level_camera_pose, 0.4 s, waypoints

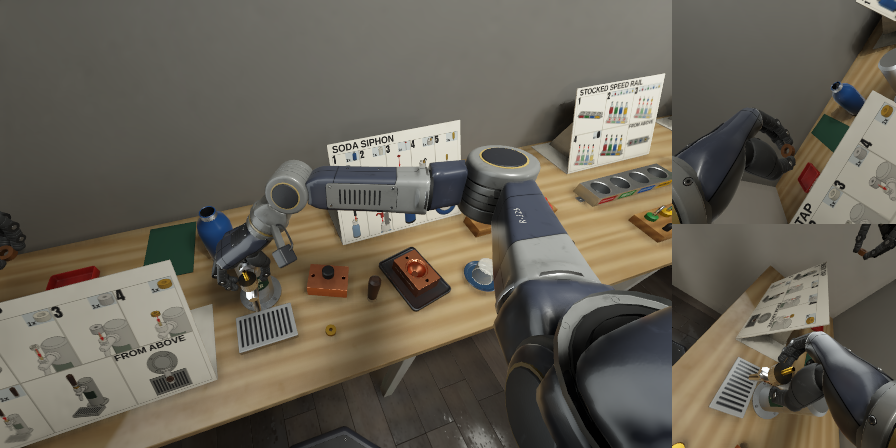R -173 514 304, 1 100 0, -97 1 -24, 41, tips 15 19 124, 23 75 125, 7 75 125, -10 40 66, -21 39 59. L -482 350 252, -21 94 27, -11 25 -96, 14, tips 14 -30 124, 24 -60 125, 7 -60 125, -10 -43 56, -22 -42 51. Base. Head -17 49. Camera 727, 0 75 66, 100 0 0
R457628326501600500403501476041t500500500i500500500m500500500r500500500l500500500 L379587313479594527489525404014t500500500i500500500m500500500r500500500l500500500 B500500500 E500500

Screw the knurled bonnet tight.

R457628326501600500449501414041m500499500l500500499 L379587313479594527489525404000t502489497i499505498m500504498l501501501 E501500
